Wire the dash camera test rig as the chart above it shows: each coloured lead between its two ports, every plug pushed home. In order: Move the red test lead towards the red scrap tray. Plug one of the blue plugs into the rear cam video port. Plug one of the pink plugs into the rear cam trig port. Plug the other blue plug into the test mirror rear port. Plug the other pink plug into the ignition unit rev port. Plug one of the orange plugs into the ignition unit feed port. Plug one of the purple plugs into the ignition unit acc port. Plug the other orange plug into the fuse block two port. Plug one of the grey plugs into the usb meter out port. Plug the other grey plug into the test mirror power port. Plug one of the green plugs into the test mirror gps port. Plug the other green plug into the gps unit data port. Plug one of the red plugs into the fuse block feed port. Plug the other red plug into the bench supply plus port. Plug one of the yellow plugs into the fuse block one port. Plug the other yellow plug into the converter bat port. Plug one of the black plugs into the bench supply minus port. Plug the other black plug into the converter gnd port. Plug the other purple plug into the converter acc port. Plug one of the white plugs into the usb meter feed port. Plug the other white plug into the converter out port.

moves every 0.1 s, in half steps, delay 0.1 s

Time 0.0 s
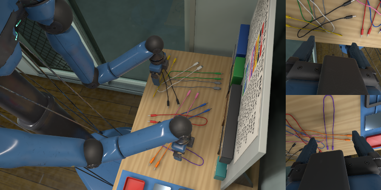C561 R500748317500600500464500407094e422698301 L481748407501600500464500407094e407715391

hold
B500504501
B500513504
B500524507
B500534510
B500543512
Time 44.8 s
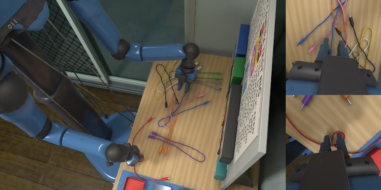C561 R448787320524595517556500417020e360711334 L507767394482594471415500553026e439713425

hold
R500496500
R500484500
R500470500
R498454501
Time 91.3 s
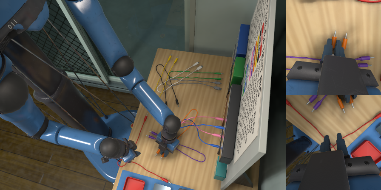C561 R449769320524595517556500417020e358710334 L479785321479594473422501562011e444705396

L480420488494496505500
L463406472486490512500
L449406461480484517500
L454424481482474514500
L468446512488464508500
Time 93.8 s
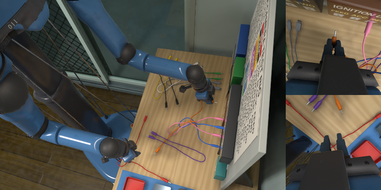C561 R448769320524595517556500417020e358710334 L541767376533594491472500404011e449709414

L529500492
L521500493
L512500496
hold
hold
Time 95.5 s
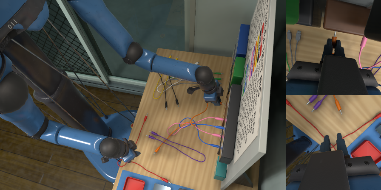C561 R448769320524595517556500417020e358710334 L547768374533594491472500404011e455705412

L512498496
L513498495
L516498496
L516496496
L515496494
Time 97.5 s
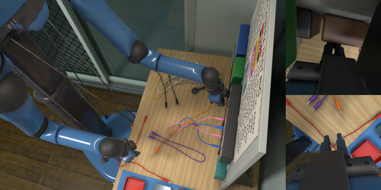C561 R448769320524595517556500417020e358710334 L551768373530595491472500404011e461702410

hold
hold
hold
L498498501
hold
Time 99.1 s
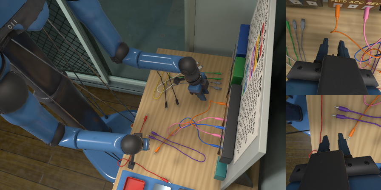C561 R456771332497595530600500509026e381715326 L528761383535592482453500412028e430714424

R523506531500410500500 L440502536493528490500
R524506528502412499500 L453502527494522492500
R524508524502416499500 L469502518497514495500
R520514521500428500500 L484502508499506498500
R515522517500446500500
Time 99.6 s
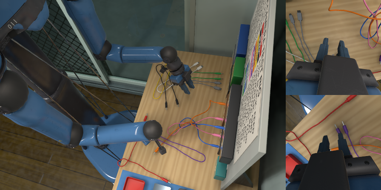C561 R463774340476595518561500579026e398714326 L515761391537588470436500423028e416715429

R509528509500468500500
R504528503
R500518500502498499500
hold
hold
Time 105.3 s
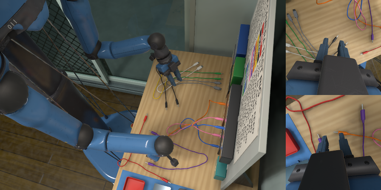C561 R466777329468593519551500586030e407713324 L496743396529588462420501440028e403714431

R510508603513504520500 L447446514500522500500
R505520567512502519500 L462460509501516502500
R500528531510500515500 L476474506501512502500
R499530512507500510500 L488488502
R499526503505500506500 L496496500
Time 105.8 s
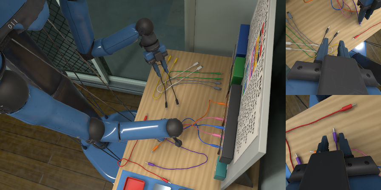C561 R468781348454584527552501586030e419709327 L485732399522588457411500454028e399713430

R498518501505500504500
R500512500
R498512501501500502500
R500512500501500502500
R500510500501500502500
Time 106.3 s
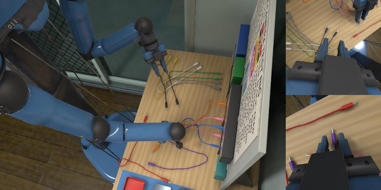C561 R467786348451582529551500586030e423708327 L485732399522588457411500454028e399713430

R500508500
R500506500
hold
hold
hold
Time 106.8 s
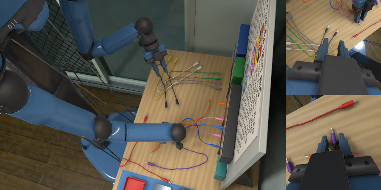C561 R467788348450582530551500586030e424707327 L485732399522588457411500454028e399713430

R500500500500500500470
hold
R500498500
hold
hold
hold
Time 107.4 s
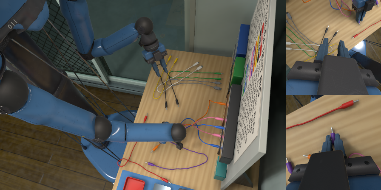C561 R467788348450582530551500586011e424707327 L485732399522588458411500454028e399713430

hold
hold
R500486500 L494512480500510500503
R501470497 L490524458501522502500
R504458487498504496500 L484538434503536501500
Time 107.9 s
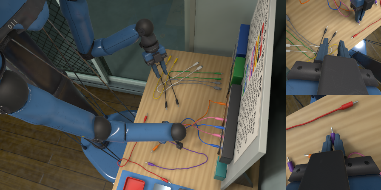C561 R468785348450582529551500586011e422708327 L484734395518588456408500462028e400713431

R510454468495508491500 L480548413504546500500
R519462432489512483500 L477554404505550502500
R526472401485516479500 L477558399505554502500
R525476388484518477500 L476558397506556499500
R525474386482516478500 L476558397505556497500
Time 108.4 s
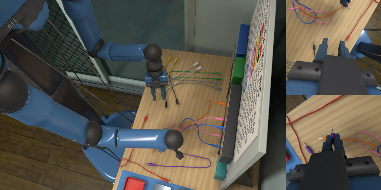C561 R473775328468591526562499579011e413711322 L478750369496591458400500509031e412715432

R524472389481514481500 L477558399504554498500
R522474394482514482500 L478558401504554500500
R520480409485512483500 L479554407505552497500
R517484424486510487500 L482550413503548496500
R512488444488508490500 L483548419503544496500
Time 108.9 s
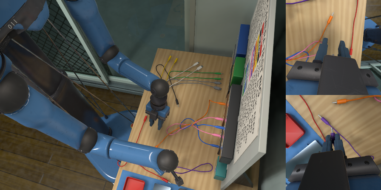C561 R478769302486598515571499570011e410712317 L472765342480593469417500555031e428714418

R508492464492504493500 L486548429504540498500
R504496482495502496500 L490552446502530499500
R502498495 L495556464501520497500
L497552481499510498500
L498546492499504498500
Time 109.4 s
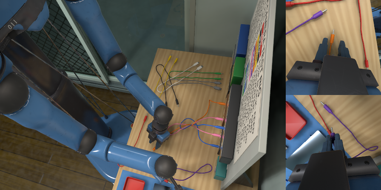C561 R479768296490599511573500569011e410712317 L469780329474594477433500574031e436710405

L499536498
L500526500
L500520500
L500518500
L500510500
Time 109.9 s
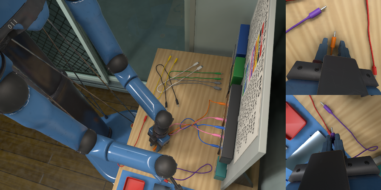C561 R479768297490599511573500569011e410712317 L469788329475594477434500575031e437709403

hold
hold
hold
L500500500
L500500500500500500469
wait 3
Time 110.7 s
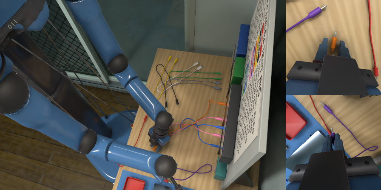C561 R479768297490599511573500569011e410712317 L469788329475594477434500575026e437709403

hold
hold
hold
hold
L500478500
L498456501
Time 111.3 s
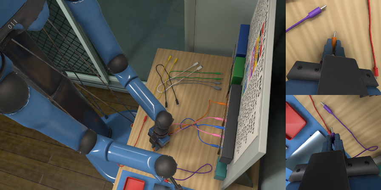C561 R479768297490599511573500569011e410712317 L469787329475594477433500575010e437710404

L488440506500498500500
L474432511500492500500
L456436518501488502500
L441444526501484502500
L430452534501478502500
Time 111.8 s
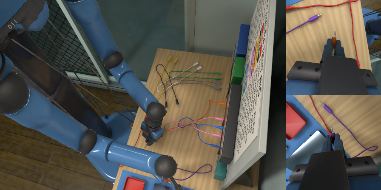C561 R479768297490599511573500569011e410712317 L460770333477594475427500569010e428713414

L427458542499470503500
L442464557498456501500
L468472573501442502500
L510486589501426502500
L548500601500414500500
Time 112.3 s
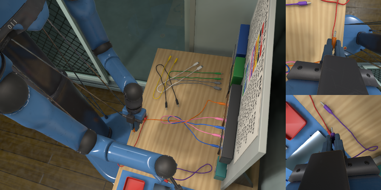C561 R479768297490599511573500569011e410712317 L450761350490594467404500527010e413714437

L570508606500408500500
L579512605500408500500
L587510599502414499500
L594506595502418499500
L602502589502424499500
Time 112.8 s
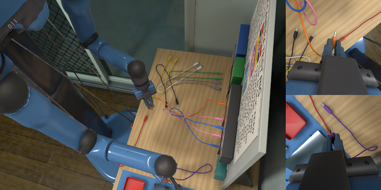C561 R479768297490599511573500569011e410712317 L472763378517594470415499448010e398711443

L609496581504430498500
L614492572504434498500
L617492566502440499500
L621494552502450499500
L625500537502458499500
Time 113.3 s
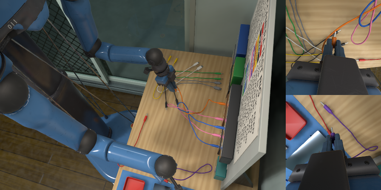C561 R479768297490599511573500569011e410712317 L502762396530594485457499410011e409715431

L626510514502470499500
L622518493502484499500
L615520479502492499500
L607520472
L592514473499500498500
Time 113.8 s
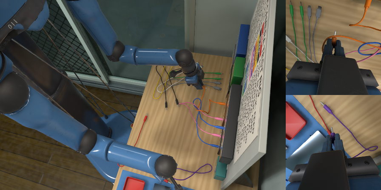C561 R479768297490599511573500569011e410712317 L534766395532594491472500404011e438713422

L578508476
L558502481
L545498486
L531498491
L521498493
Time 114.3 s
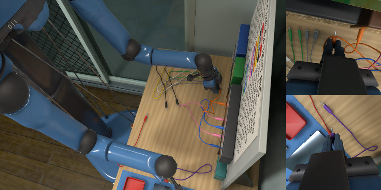C561 R479768297490599511573500569011e410712317 L549768390533594490471500404011e454707418

L512500496
hold
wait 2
L501498502
L501496502
L504496500
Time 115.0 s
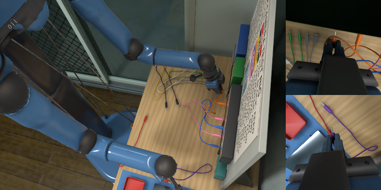C561 R479768297490599511573500569011e410712317 L551767390533594490471500404011e455706418

L506498499
L510500497
L510500497
L512498496
L513498495
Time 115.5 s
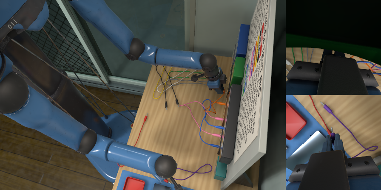C561 R479768297490599511573500569011e410712317 L553767389532594490471500404010e458705417

L516496496
L516496496
L516496496
L520496494
L523496493
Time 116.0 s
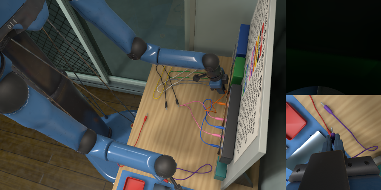C561 R479767297490599511573500569011e410712317 L554767389531595490471500404010e460704416

L526496493
L528494492
L528494492
L531494491
L504502498500500500500
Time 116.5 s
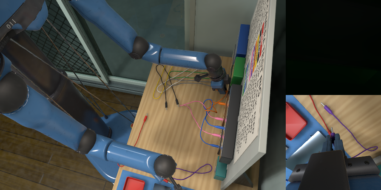C561 R479767297490599511573500569011e410712317 L555767388530595491471500404011e463702415

hold
L504504498
hold
hold
hold
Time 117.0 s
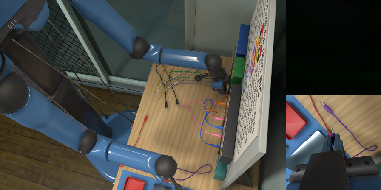C561 R479767297490599511573500569011e410712317 L555768388529595491471500404010e462703415

L502502499500500500500
hold
hold
hold
L500502500500500500517
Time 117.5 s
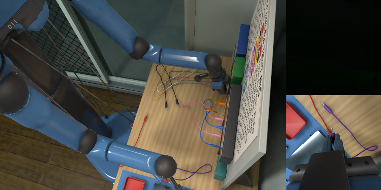C561 R479768297490599511573500569011e410712317 L555768388529595491472500404010e462703416

L502500499
hold
L503500501
L503500501499500498500
hold
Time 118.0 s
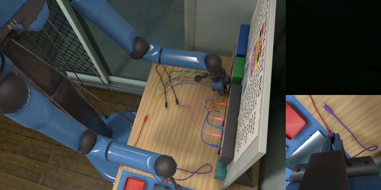C561 R479768297490599511573500569011e410712317 L555768388529595491472500404027e462703416

hold
L497484504
L489466505
L474454511
L459448517
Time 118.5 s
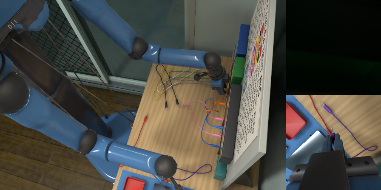C561 R479768297490599511573500569011e410712317 L554763389530595491472500404027e458705417

L446458526500502500500
L434474534499504498500
L432484538498512492500
L432488538494520485500
L434492534492526480500
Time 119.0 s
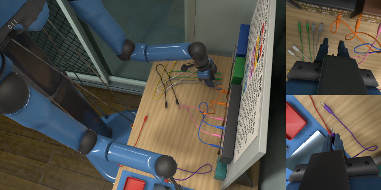C561 R479768297490599511573500569011e410712317 L538754397534593487465500406027e438713424

L437492530491530478500
L444492527490530480500
L455494521489524483500
L467496515492516488500
L478498509496512493500
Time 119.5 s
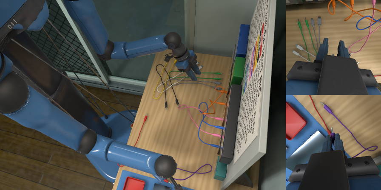C561 R479768297490599511573500569011e410712317 L523752404544584469443500418027e417715428

L491498505498506496500
L496500502
hold
hold
R497496520503518501500
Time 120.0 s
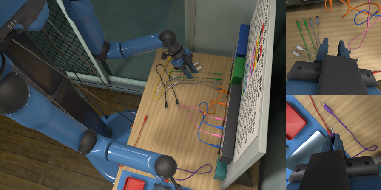C561 R479768297490599511573500569011e410712317 L521752405545583466440500420027e415715428

R495490543505538504500
R494486566507556505500
R495486581509570504500
R494484589511578503500
R496482588514580502500
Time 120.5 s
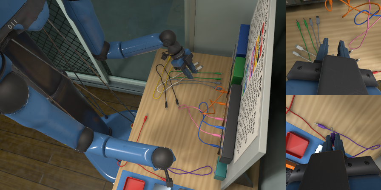C561 R478765312494598521596500527011e403713321 L521752405545583466440500420027e415715428

R499482586515582499500
R504482586515582499500
R514482585514580497500
R527482583515578494500
R541482580515576490500
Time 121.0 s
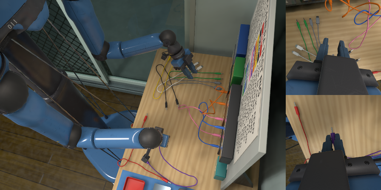C561 R480760336516594529588500453011e391715325 L521752405545583466440500420027e415715428

R555482575514576488500
R564484573512574485500
R571484567511570483500
R571482563509566482500
R570482558504566482500
